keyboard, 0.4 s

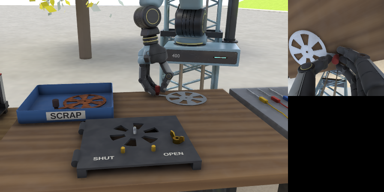R 54 337 1065, 15 99 -4, -94 16 30, 22, tips 0 -24 176, 30 11 178, 0 21 178, -30 11 178. Base. Camera 372, 0 33 94, 100 0 0

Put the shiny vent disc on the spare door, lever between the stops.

> d1 s1 x20 thumb 0 27 -11 index 0 -11 -6 middle 0 -13 -6 ring 0 -11 -6
